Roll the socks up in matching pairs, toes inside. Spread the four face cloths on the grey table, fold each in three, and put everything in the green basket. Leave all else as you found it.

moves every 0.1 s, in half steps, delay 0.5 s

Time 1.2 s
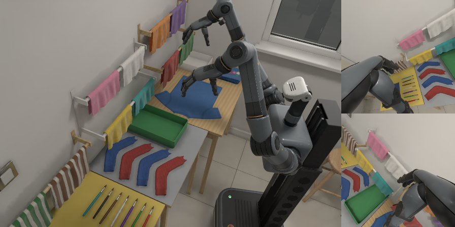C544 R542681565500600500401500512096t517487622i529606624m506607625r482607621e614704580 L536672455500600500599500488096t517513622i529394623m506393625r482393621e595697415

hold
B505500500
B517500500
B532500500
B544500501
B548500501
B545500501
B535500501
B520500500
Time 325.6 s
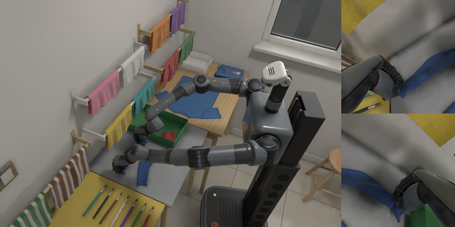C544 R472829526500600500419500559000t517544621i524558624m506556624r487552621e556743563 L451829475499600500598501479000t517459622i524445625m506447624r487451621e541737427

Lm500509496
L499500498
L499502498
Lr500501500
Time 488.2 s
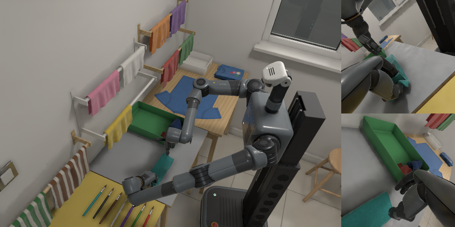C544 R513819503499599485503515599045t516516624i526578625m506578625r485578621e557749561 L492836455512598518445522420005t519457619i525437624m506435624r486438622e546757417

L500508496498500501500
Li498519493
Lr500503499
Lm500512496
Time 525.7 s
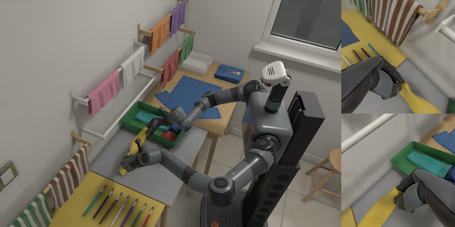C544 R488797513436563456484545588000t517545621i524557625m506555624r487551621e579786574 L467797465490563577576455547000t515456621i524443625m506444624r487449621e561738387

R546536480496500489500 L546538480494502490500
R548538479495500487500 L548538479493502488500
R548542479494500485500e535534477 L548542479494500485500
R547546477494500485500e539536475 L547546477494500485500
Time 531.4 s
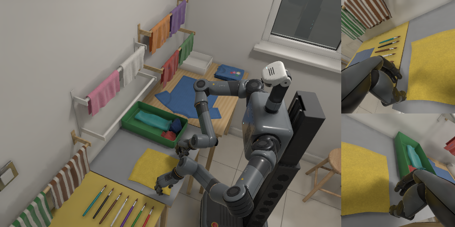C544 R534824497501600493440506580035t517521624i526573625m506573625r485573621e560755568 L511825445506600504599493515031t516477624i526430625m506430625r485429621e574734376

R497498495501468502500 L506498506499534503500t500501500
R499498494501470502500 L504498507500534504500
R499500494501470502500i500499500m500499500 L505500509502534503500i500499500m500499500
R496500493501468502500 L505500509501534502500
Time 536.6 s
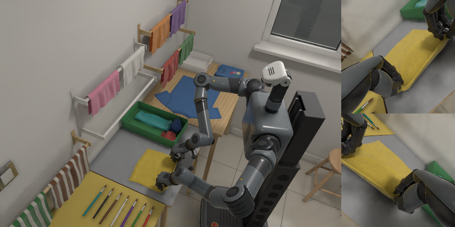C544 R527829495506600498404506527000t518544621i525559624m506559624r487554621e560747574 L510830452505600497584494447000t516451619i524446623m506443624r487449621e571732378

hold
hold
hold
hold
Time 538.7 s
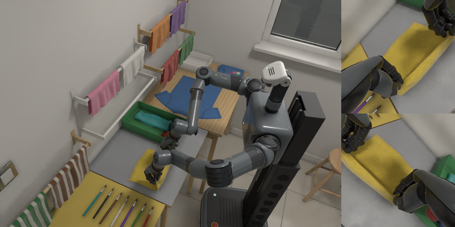C544 R516824500540591489413542525000t518543621i525558624m506558624r487553621e561741577 L498825458535591478577458451000t516451619i524446623m506443624r487449621e553722400

R482518508496500489500 L483518507494500490500
R483520507496500489500 L483520507492500491500
R485522506497500490500i499482493 L485522506492500491500m500510496
R487520505497500490500 L488522507495500491500
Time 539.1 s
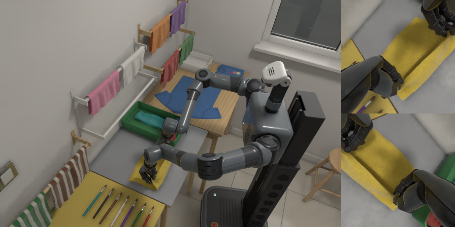C544 R512827501550586486418552524000t518543621i525558624m506558624r487553621e560744574 L494828460543586473573449454000t516451619i524446623m506443624r487449621e547727409

R495514503499500494500 L493514504497500495500
Rt503526487r500499500 Li499516493m500510495
Rm500490496 Lt505480489
R500498500i499482492
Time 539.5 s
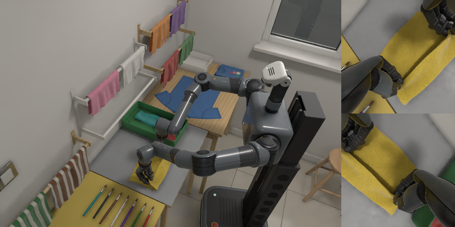C544 R509831503557581483422559522000t518543621i524558624m506558624r487553621e559748571 L490832461551580468568440457000t516451619i524446623m506443624r487449621e543733418

Rt503527486
L500500500m500511495
hold
R498500501 L497500502
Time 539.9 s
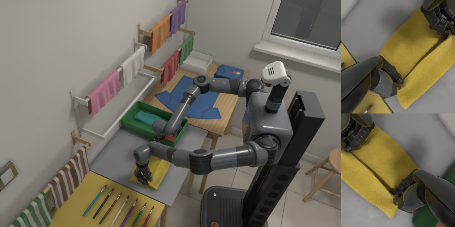C544 R508833503559579483424561521000t518543622i524557624m506557624r487552621e559750569 L490834461553579467566438458000t516451619i524446624m506444625r487449621e542736420

R495500503 L490500503
R493500504 L488502503
R495500503 L488500503t505481490
R497500502501500502500t502519492i499486495m500493497r500501500 L491498505501500502500t503488494i499511495m500507496r500498500
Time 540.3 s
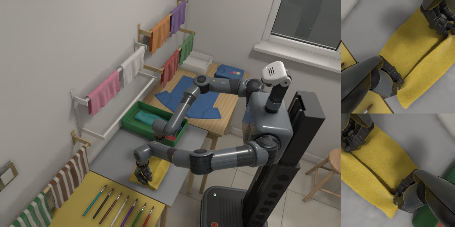C544 R508833503559579483424561522000t518543622i524557624m506557624r487552621e559750569 L490834461552579467566438458000t516451619i524446624m506444625r487449621e542736420

R497498502502500503500t500504498i500495498m500498499r500505500 L495496503503500505500t502502501i500502499m500502499r499495500
R497494502501500506500t499490501i500504500m500504500r499510500 L497494502504500507500t501516504i501492501m500494500r499493500
R497492502501500506500t499492502i500502500m500502500r499506500 L497492502503500505500t501515505i500496501m500498500r499493500e501486497
R495492503501500506500t499486501i501508500m500508500r499509500e500490504 L494492501503500505500t500522504i501491500m500492499r499490500
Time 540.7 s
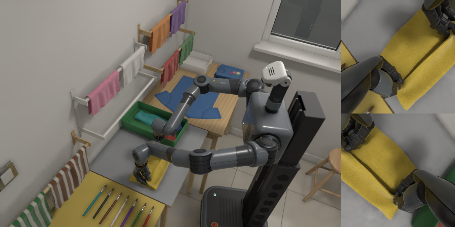C544 R507833504559579483424561522000t518543622i524557624m506557624r487552621e559750569 L487834462553578467566438458000t516451619i524446624m506444625r487449621e542737422

R493490504501500506500t500493501i500503500m500503500r500503500e500486504 L494490501503500505500t500510502i500496501m500497500r500495500
R493486504504500511500t500492500i501507500m500507500r499508500 L492486502506500510500t500508500i501490500m500491500r499492500
R490484503506500518500t500498500i500502500m500502500r500502500 L490482506509500516500t500500499i500497500m500497500r500498500
R485478506505500520500t500494500i501506500m500506500r499506500 L484478509513500518500t500505500i501494500m500494500r499493500
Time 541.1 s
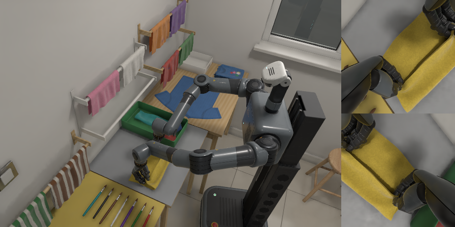C544 R506832504555582484421558522008t517535623i525560624m506560624r486560621e559749570 L486833463549582469569442456007t517464623i525441625m506440625r486442621e542736421

R483478510505500520500t500498500i500502500m500502500r500502500 L482478508513500518500t500501500i500499500m500499500r500498500
R478482513507500519500t500494500i501506500m500506500r499506500 L477482509513500518500t500506500i501495500m500495500r499493500
R474486511507500519500t500498500i500502500m500502500r500502500 L475488510513500518500t500502500i500499500m500499500r500498500
R472494512506500522500t500496500i500504500m500504500r500504500 L475494510511500519500t500504500i500496500m500496500r500496500
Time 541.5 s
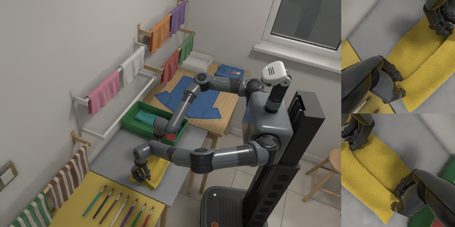C544 R503829505548587486417550524021t517528623i525566624m506566624r486566621e559746572 L484830464543586473573449454023t517472624i525433625m506433625r486435621e543732418

R471500514507500524500 L475500510512500521500t500502500i500499500m500499500r500499500
R471506517507500524500 L475504512514500520500t500503500i500498500m500498500r500498500
R465508516507500524500i500501500m500501500e499504498 L473508513514500520500i500498500m500499500
R460512519507500524500e497508495 L470514513515500521500
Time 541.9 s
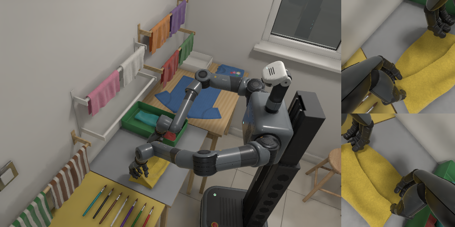C544 R498825508535593490410536526031t517523623i526570624m506571624r485571621e560743574 L478827466530593481579465450030t517476624i526430625m506430624r485429621e545730414

R460514519506500522500e501512497 L472516512514500520500m500499500r500499500
R476512511503500512500 L482510506
R493504504500500504500 L495504503502500503500
hold
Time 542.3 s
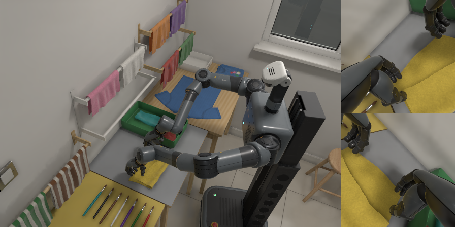C544 R491826511517598495405518527035t517521623i526572624m506573624r485573621e560744574 L472827469515598490583482447034t517479624i526428625m506428625r485428621e545731411

hold
L512500493505498509500
L527502487513498518500
L533502485515500521500
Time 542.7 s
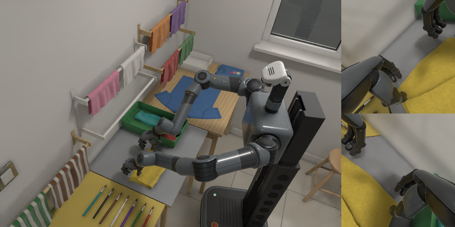C544 R484829514507600498404507527035t517521623i526573624m506573624r485573621e560745574 L468830471506600496584492446036t517479624i526427625m506427625r485427621e545734411

L530502487514500520500
L522502490514500520500
L517504490514500520500
L513512490510500513500
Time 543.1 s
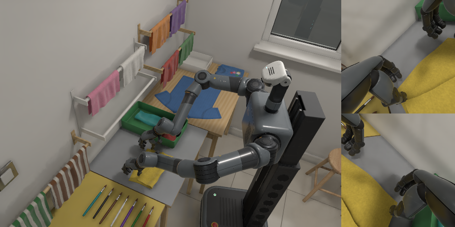C544 R484829514507600497404507527035t516521623i526573624m506573624r485573621e560745574 L470830470500600500585500447036t517479624i526427625m506427625r485427621e548737404

L509518492
L507520496
L507520496
L509510495
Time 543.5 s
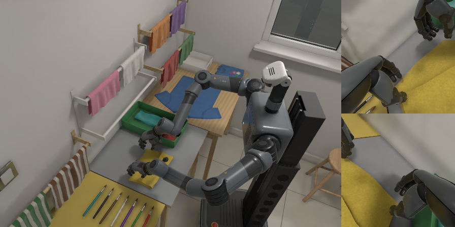C544 R485829514507600498404507527035t516521623i526573624m506573624r485573621e560745574 L475830468484598510583518448036t517479624i526427625m506427625r485427621e558750391

L512502493
L516502491
L517502493
L518500492
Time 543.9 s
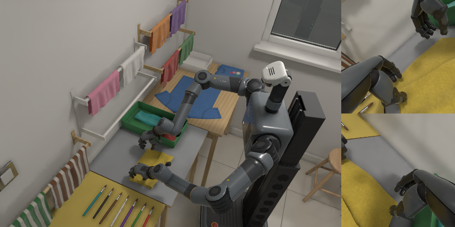C544 R485829514507600498404507527035t517521623i526573624m506573624r485573621e560745574 L477834467482598511583521448036t517479624i526427625m506427625r485427621e561755389

L520500491t500502500
L513500495
hold
hold
